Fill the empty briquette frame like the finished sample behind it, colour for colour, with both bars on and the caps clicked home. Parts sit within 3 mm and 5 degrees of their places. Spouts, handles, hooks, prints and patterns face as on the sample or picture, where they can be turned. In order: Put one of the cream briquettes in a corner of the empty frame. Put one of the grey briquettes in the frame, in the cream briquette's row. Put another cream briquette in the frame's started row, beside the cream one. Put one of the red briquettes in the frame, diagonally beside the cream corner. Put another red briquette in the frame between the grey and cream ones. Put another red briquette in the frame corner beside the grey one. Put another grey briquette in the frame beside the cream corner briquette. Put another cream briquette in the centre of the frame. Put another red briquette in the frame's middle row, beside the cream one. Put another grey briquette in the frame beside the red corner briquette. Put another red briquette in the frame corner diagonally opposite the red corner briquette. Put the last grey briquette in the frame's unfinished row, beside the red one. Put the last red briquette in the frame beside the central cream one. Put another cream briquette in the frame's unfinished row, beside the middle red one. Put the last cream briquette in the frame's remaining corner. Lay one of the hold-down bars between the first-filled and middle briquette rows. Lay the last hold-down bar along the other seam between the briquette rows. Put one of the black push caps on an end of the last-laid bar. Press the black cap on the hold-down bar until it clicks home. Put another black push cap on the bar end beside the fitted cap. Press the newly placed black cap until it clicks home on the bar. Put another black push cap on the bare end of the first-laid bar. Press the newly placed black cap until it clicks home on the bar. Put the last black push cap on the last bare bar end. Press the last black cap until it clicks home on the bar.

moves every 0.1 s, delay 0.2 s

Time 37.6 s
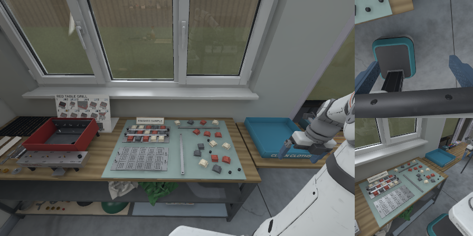C539 R615618335500600501599500485110e558518274 E509539

hold
B500500503
B500500513
B500500527
R499500500 B500500544
R499500501 B500500561
R499500501 B500501576
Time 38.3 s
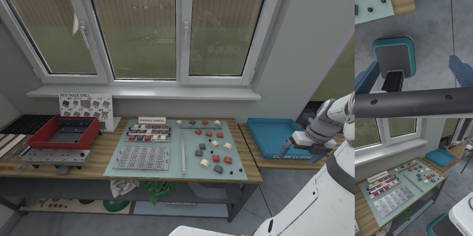C539 R615618335500600501599500485110e558518274 E509539

B500501590
B500501600
R499500501 B500502609
B501503614
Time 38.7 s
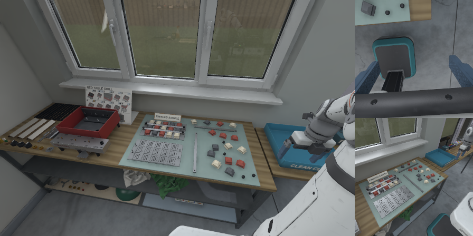C539 R615618335500600501599500485110e559518274 E509539

R499500501500499500500 B501504614
B500503612
B500505607
B502508593
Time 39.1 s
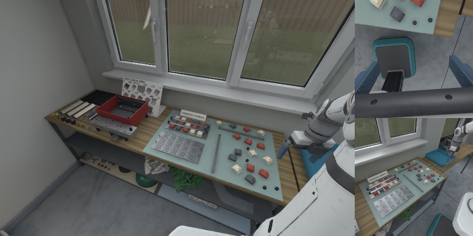C539 R615618335500600500599500486110e559518273 E509539

B499505580
B499506569
B501509551
R498500503 B500509536
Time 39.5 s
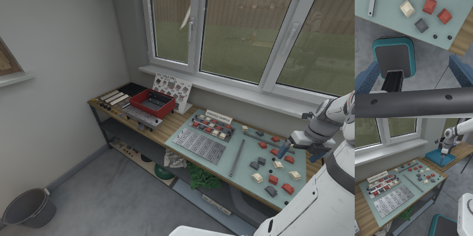C539 R614618336500600501599500486110e557518276 E509539

R502500499500501500500 B502509522
B510510507
R500500501 B522510494
R499501503 B533508475
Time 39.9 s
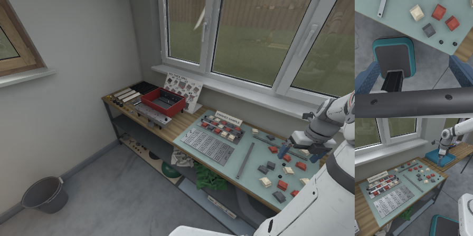C539 R615618335500600501599500485110e558518275 E509539

R502501500 B541506459
R501501499 B544504448
R500500500 B544503442
B538502442
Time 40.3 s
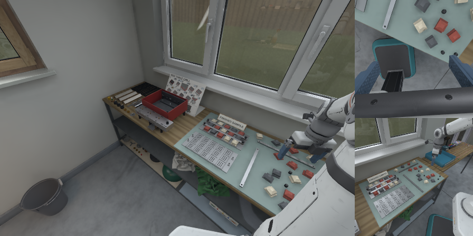C539 R615618335500600501599500485110e558518274 E509539

B529501447
B517501457
hold
hold
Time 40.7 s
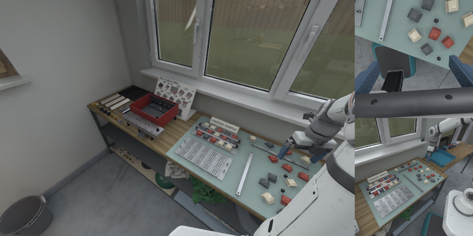C539 R615618335500600500599500485110e558518274 E509539

hold
R499500501
hold
hold
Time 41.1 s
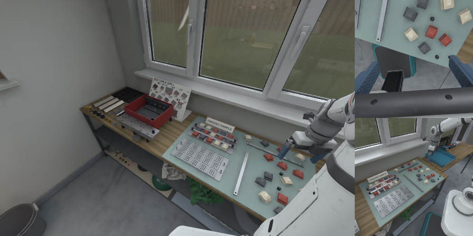C539 R615618335500600501599500485110e558518274 E509539

hold
hold
B500500500
E488504
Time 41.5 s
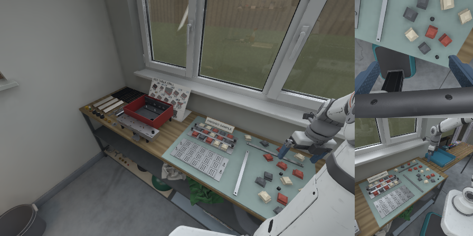C539 R615618335500600501599500485110e558518274 E509539

E462514
E427526
E399537
E386542
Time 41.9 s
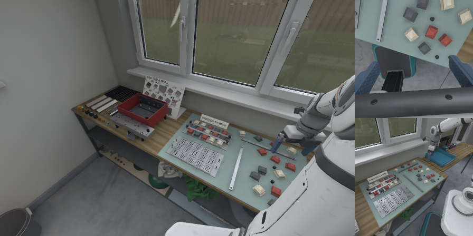C540 R607617344500600501600500493110e555517279 E505540

E393539
E420529
hold
hold
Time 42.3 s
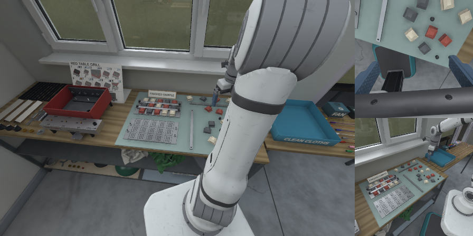C551 R540614384500600501592500540110e524513303 E477551

hold
hold
hold
hold
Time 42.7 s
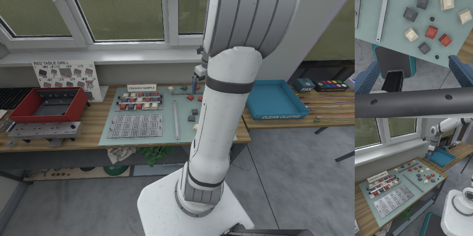C552 R529613387500600501589500546110e519513305 E473552

hold
R498503504500500500460
R495506510501500500460
R490512520502500501460
R485518528503500502460
R480524536504500502460
R478526542505501502465
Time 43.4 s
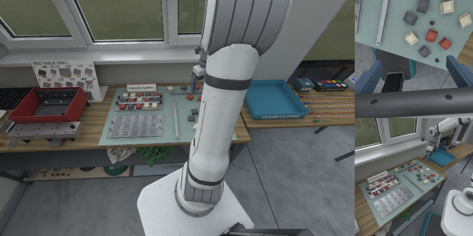C552 R526617393499600502589500546092e518515312 E473552

R476527545505501502500
R476528546505501502500
R476529546505500502500
R476528545505500502500
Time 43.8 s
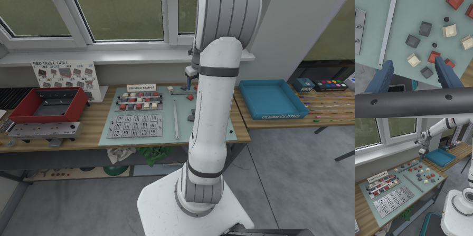C552 R518626407497600507589500546061e517520324 E473552

R476528545505501503500
R476529545505501503500
R477530545505500502500
R477530544505500502500
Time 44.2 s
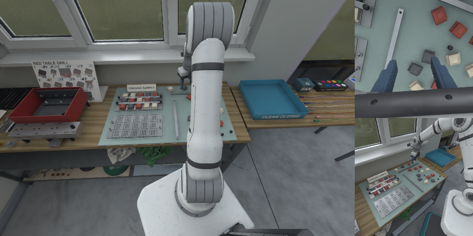C552 R507639428493599514589500545053e513533344 E473552

R477530544505501502500
R478531544506501503500
R477532543506500503500
R478533542505500502500
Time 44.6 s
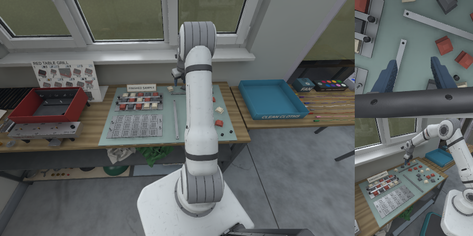C552 R498650444491598519590500544053e510544354 E473552

R478533542505500502500
R479533541505501502500
R481530537504501502500
R484525531504500502500
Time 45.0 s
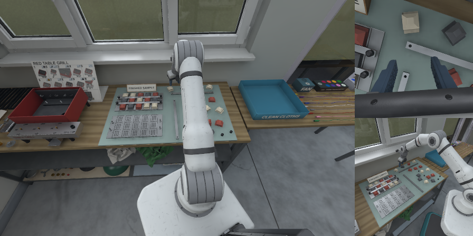C552 R489664461488596526590500544053e506562366 E473552

R489518522
R494510513502500501500
R497504506
hold
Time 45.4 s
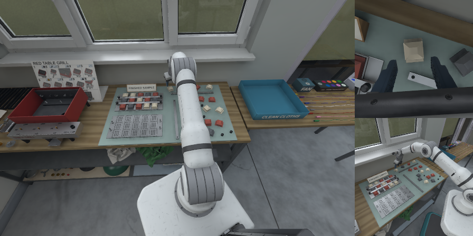C552 R482675474486594530590500544053e502582373 E473552

hold
hold
hold
R499502503
R497507506
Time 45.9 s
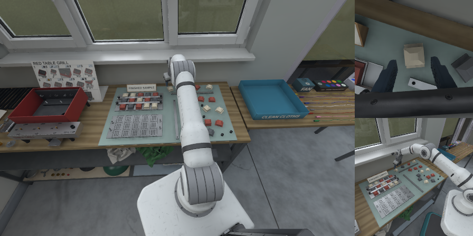C552 R481676475485594531590500543053e502582374 E473552

R497517507500499500500
R498523506
R499524503
R499520501
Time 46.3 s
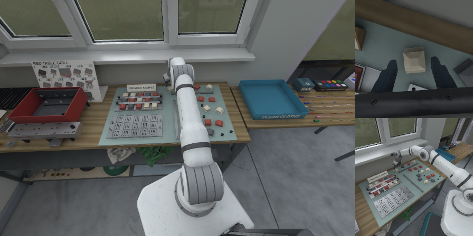C552 R480681478485594530590500544053e502590376 E473552

R500514499
R500508500
R500503500
hold
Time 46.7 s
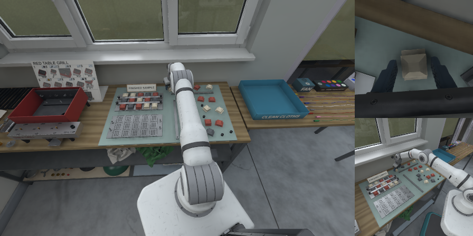C552 R480688478485594530590500544053e501595376 E473552

hold
R501499499500500500478
hold
R500500500
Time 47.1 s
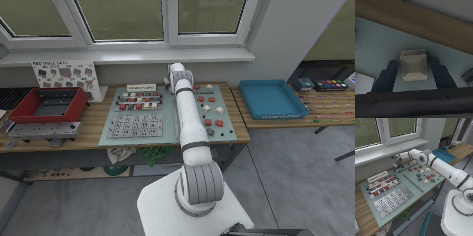C552 R480688478485594531590500544053e501595376 E473552

hold
hold
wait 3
R500495500
R500488499
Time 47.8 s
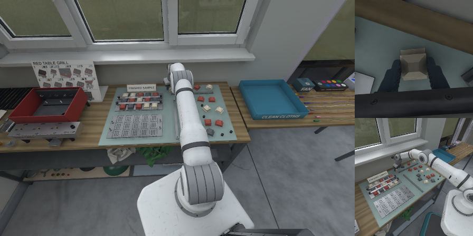C552 R480688478485594531590500544039e501595377 E473552

R497477497
R492469492500501500500
R479471481500503500500
R468478470500505500500
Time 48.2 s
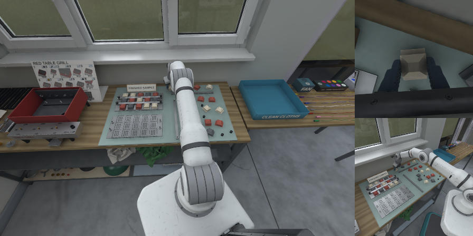C552 R479682477485594531590500544039e501588375 E473552

R461487463500505499500
R460492462499505499500
R460495462499505500500
R459496462500506500500
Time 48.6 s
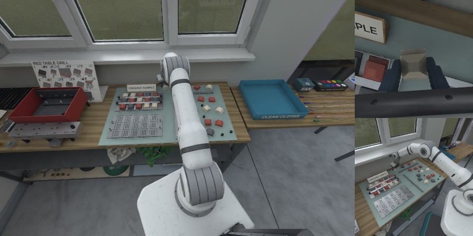C552 R466674465488594532592499538039e492571368 E473552

R460496462500506500500
R459496462499506500500
R460497462499506500500
R459498461500505500500
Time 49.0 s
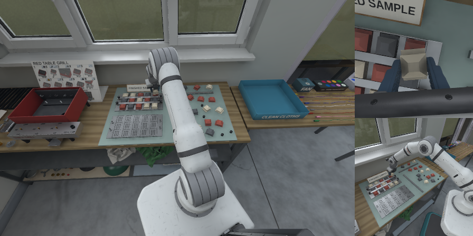C552 R450673449490594532595499530039e482562360 E473552

R459498461500505500500
R460499462500506500500
R460500463500506500500
R460502462500506500500
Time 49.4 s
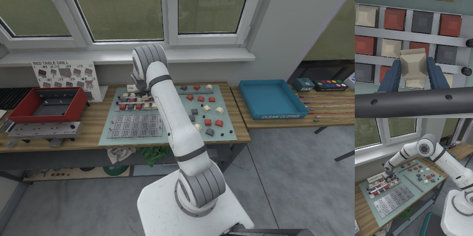C552 R433672433493594533597499523039e472557352 E473552

R459503462500506500500
R460504461500506501500
R460505462500505501500
R461506463500505500500
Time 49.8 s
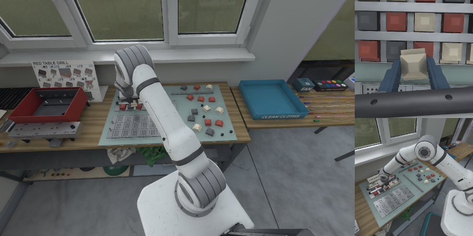C552 R416673417496594534599499514039e461556344 E473552

R465506467500505500500
R471506472500504500500
R480504481500503501500
R487502488
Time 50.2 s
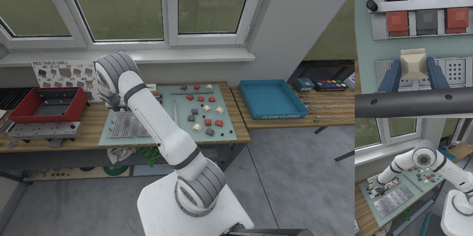C552 R401676403498594534600500507039e452558336 E473552

R494501494500501500500
R498500498
hold
hold
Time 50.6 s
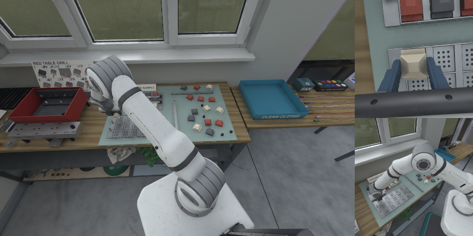C552 R396677398499594534600500505039e449559335 E473552

hold
hold
R502503500
R503508500500499501500
R503514499
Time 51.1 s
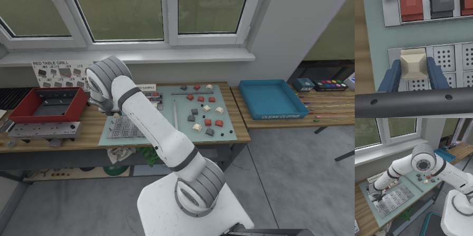C552 R396677398499594534600500505039e449559335 E473552

R502518499
R501518499
R500514500
R500509500
